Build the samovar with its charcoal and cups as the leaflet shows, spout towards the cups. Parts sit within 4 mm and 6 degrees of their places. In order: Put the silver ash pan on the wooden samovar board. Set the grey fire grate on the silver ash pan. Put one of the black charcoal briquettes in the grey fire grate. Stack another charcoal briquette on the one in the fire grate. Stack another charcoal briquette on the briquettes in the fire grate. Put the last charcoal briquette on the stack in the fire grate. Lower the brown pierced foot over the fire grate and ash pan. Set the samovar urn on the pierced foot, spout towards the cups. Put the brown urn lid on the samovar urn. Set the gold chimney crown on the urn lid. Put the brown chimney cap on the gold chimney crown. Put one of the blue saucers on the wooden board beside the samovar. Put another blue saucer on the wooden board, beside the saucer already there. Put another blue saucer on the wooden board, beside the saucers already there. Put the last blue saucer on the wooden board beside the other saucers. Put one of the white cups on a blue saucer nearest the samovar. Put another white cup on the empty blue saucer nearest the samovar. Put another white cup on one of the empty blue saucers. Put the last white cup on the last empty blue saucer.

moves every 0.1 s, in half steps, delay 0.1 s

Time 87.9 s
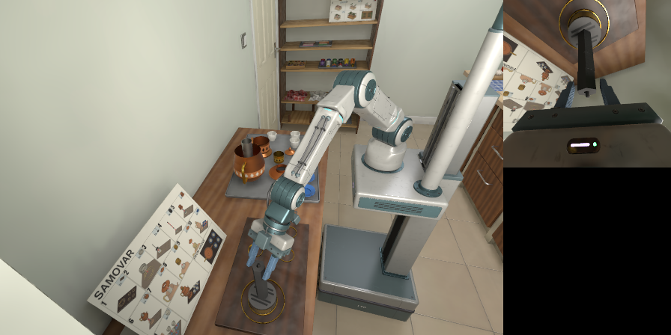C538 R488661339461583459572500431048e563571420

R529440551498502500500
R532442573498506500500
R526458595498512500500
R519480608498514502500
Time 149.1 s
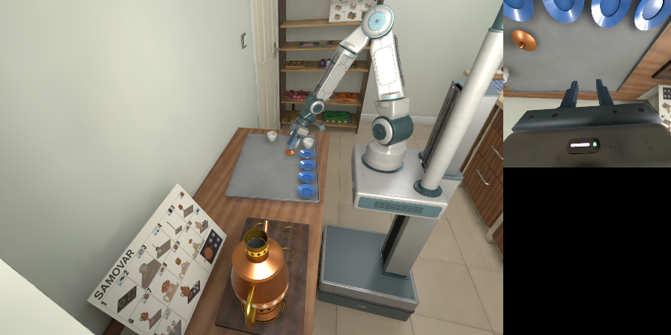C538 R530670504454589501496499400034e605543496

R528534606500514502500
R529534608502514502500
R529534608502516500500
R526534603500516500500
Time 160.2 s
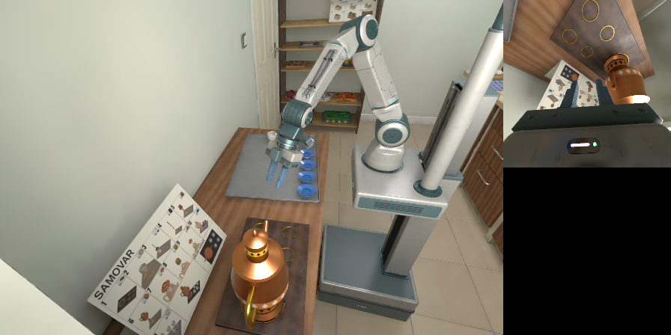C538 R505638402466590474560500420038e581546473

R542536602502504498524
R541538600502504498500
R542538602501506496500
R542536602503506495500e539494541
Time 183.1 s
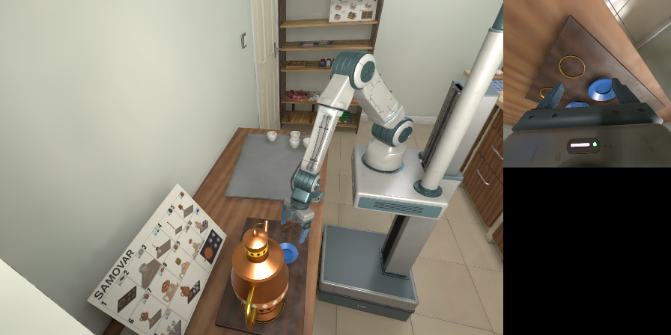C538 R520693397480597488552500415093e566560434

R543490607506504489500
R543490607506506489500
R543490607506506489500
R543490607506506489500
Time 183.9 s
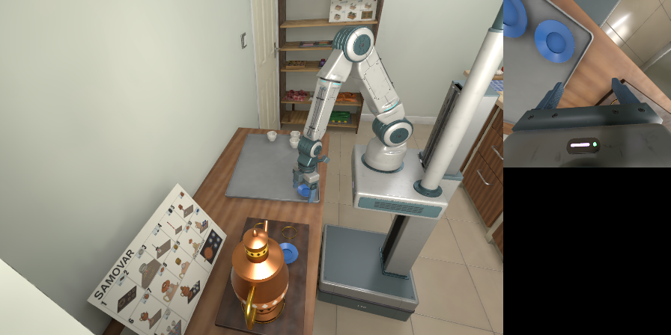C538 R538689442494600496545500411093e573550461

R532508585504504491500
R523526559503504493500
R510534530
R504530511
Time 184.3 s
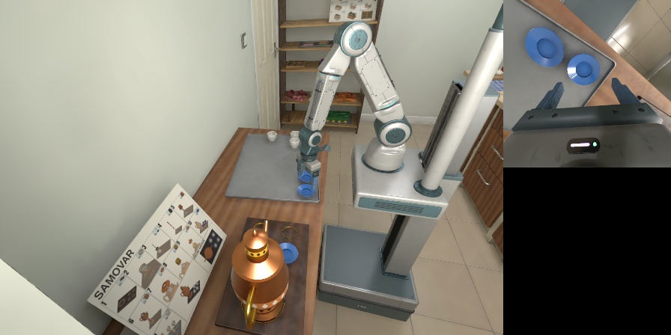C538 R544690459500600499543499410093e574549471

R502518502
hold
hold
hold
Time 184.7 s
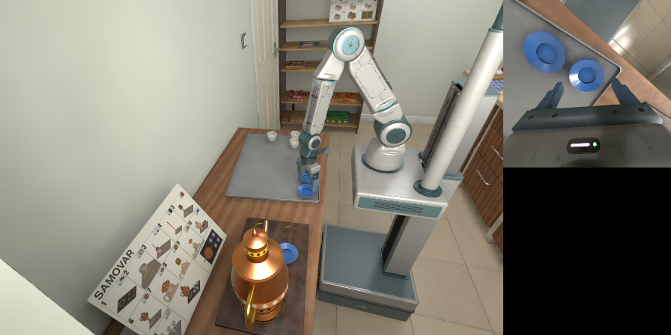C538 R545695461501600499542499409093e570552470

hold
hold
hold
R500518500
R498536498
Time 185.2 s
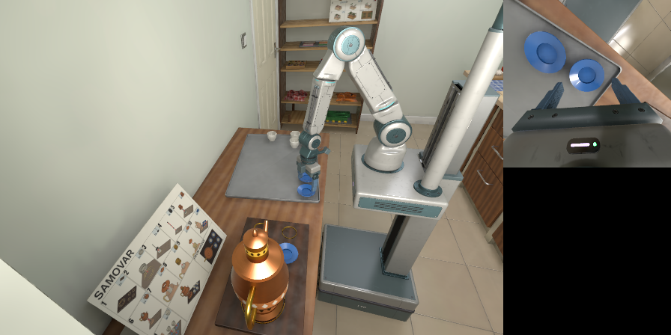C538 R545695461500600499542499409093e570552470

R498548498
R498548500
R500540500502500502500
R500528500
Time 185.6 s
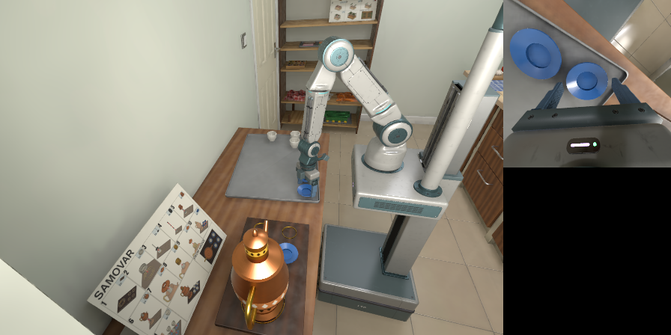C538 R545705461501600499542499409093e562558466

R500514500
hold
hold
R500500500500500500460
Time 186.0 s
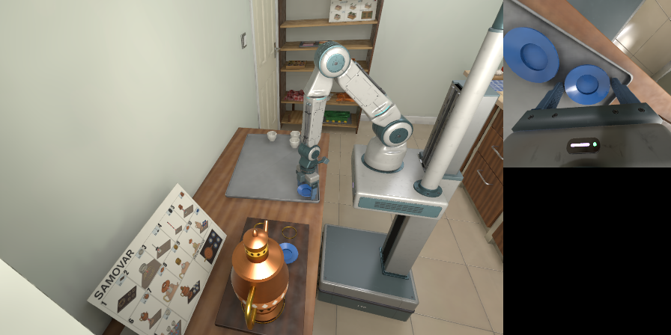C538 R545707461500600500542500409093e558561463

R500500500500500500460
R500500500500500500460
R500500500500500500490
R500500500500500500490
R500500500500500500490
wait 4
R500476498
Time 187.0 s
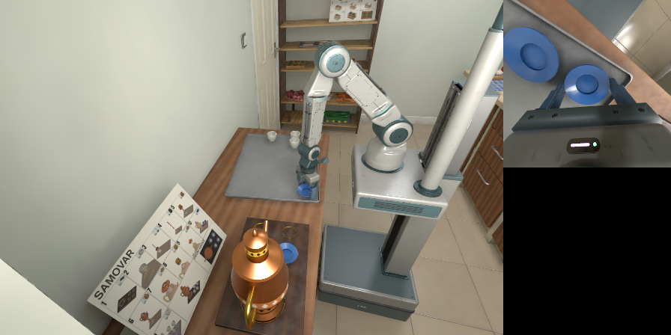C538 R545707461500600500542500409084e558561463

R494452493
R472444473
R447452450e524482515
R426468430
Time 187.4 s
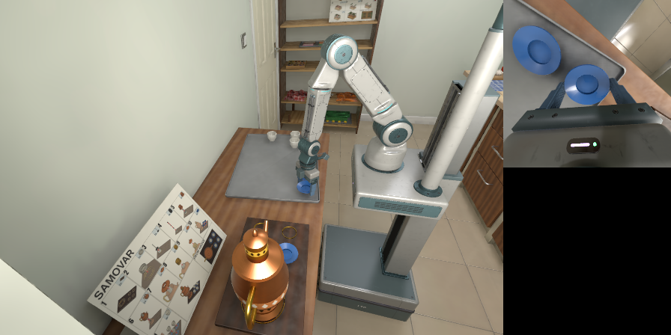C538 R543700458500600500542501409084e564556465

R418480423498502500500
R416488422
R416488422
R416488422500500500500
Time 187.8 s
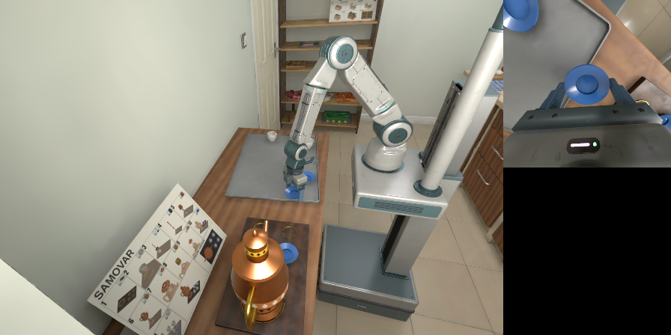C538 R526695443500600500541500409084e562558463

R418488419500502500500
R418488421
R416486422
R416486422
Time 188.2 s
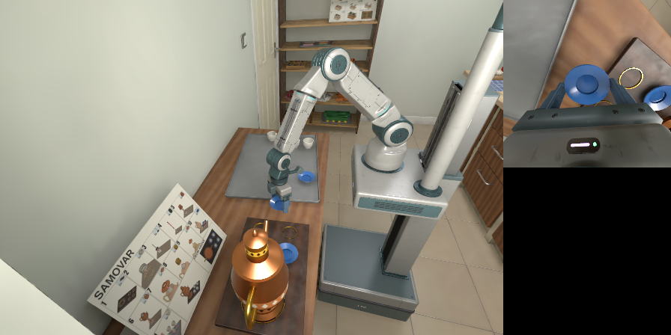C538 R509692427501600500541500409084e555564457

R419492425
R434508438498502500500
R454524457
R475532479
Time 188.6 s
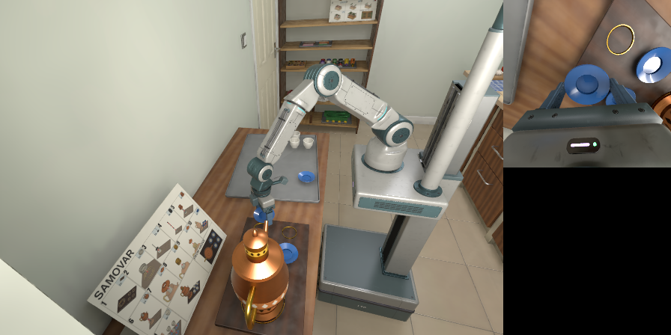C538 R493691411501600500540500408084e548574449

R492530491500500502500
R500518500
hold
hold
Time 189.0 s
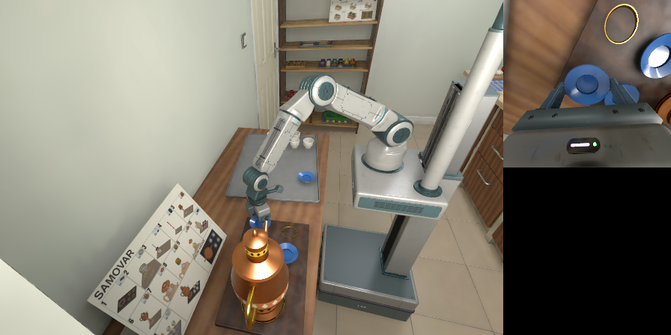C538 R490697408500600500540500408084e545580446

hold
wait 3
R500512500
R500524500
R500530500
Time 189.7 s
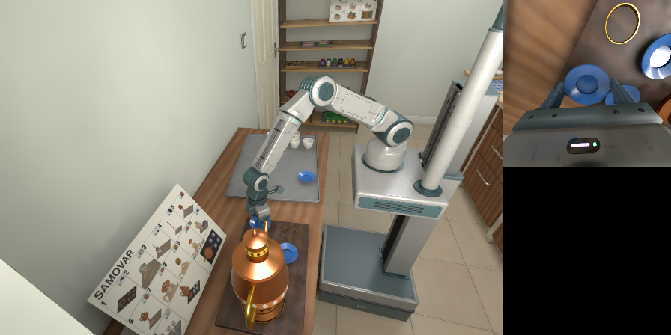C538 R490698409500600500540500408084e544580446

R500528500
R500522500
R500516502
R500508502
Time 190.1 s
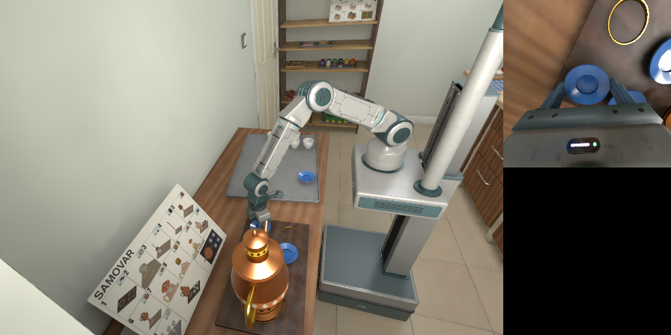C538 R490704408500600500540500408084e542584445

hold
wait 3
R500502500500500500510
hold
hold
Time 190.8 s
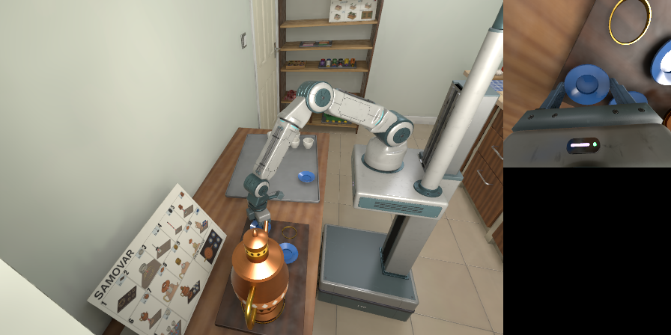C538 R490704409500600500540500408088e542584445

hold
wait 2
R500476502
R506454509
R525448533500504500500
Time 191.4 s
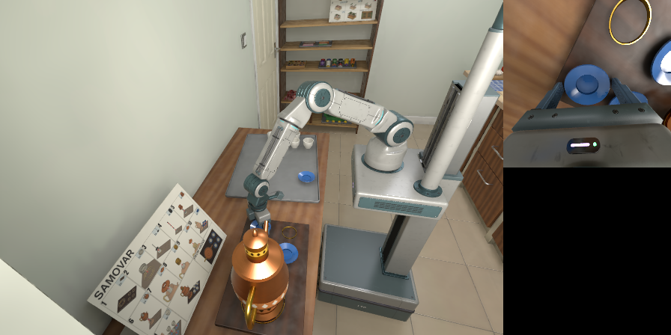C538 R490703409500600500540500408094e543583445

R547460560500508500500
R562474579500510500500
R567486586500510500500
R570492590500510498500
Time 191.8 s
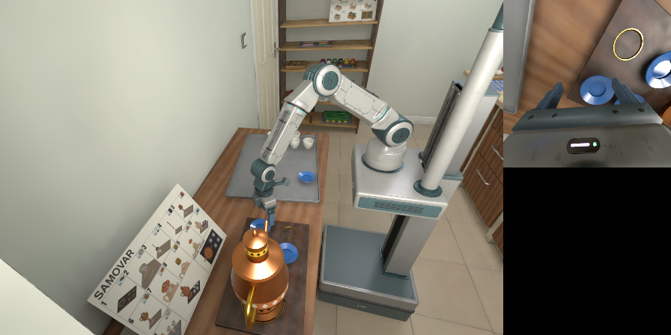C538 R498694419500600500536500407094e550571452

R570490590500510498500
R570490590500510500500
R569490588502512500500
R568490588502512498500
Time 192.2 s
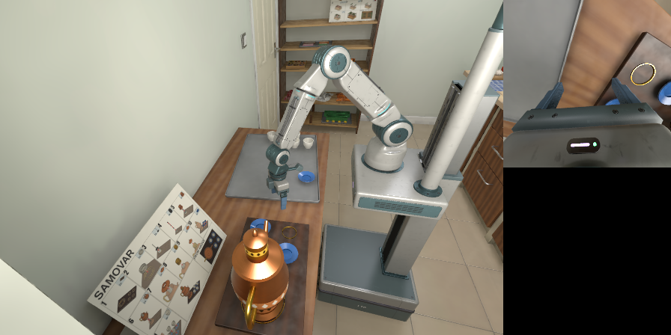C538 R512692438500600499529500404094e558561461

R568490588500510498500
R570492590500510500500
R569490588500510500500
R569490588500510500500
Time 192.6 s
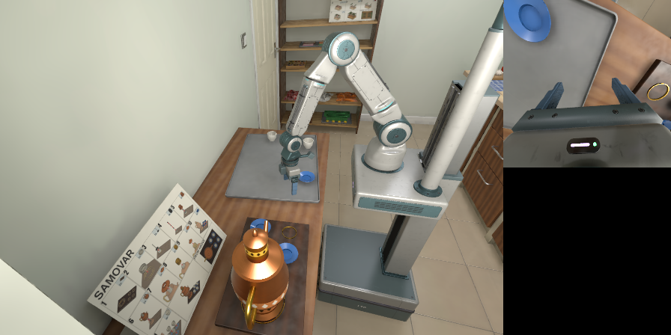C538 R527691456500600500521500402094e567554469

R568490590500510498500
R570490590502512498500
R567494584502512500500
R553510567500508500500
